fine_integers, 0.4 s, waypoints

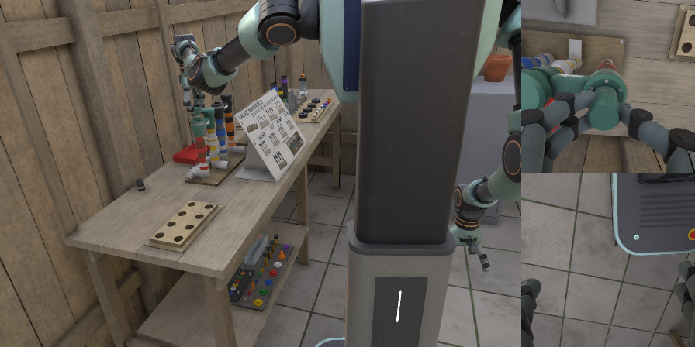R 119 -235 685, 0 0 -100, 0 100 0, 126, tips 0 -75 146, 12 74 147, -12 74 147. L 523 611 1073, 0 1 -100, -97 23 0, 17, tips 0 16 144, 12 -19 146, -12 -17 146. Base. Camera -798 178 1451, 89 14 -43, 12 -99 -8
11914,-23550,68510,-39,31412,13,12610,0,-7489,14558,1151,7363,14674,-1152,7363,14674,52287,61131,107331,-19512,24541,80,1684,0,1585,14447,1151,-1933,14581,-1152,-1684,14610,0,0,0

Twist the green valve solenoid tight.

11918,-23551,68516,-39,31413,10,12610,0,-7487,14559,1152,7361,14675,-1152,7361,14675,52445,61294,106961,-6112,30822,63,213,0,-1595,12560,1152,937,13286,-1151,1093,13326,-8,8,3
